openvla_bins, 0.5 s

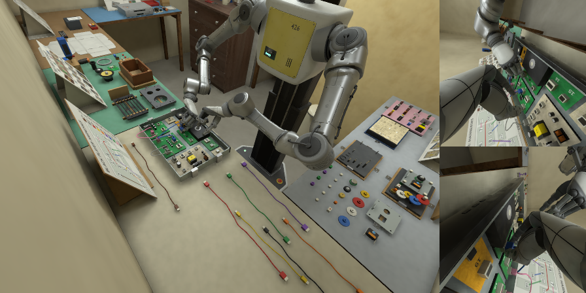R -194 -96 1044, -59 80 9, 67 55 -50, 5, tips 16 35 134, 17 64 136, 7 48 68, -11 47 60. L -84 -78 932, -58 78 21, 64 60 -48, 16, tips 15 -28 134, 16 -74 136, 7 -47 80, -11 -43 71. Base. Camera 760, 7 -67 -74

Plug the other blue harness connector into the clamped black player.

128 127 127 128 128 128 16 126 95 144 121 162 147 128 128 128 128 128 128 128 128 128 128 128 128 40 128 128 128 128 128 128 128 128 128 128 128 128 128 128 128
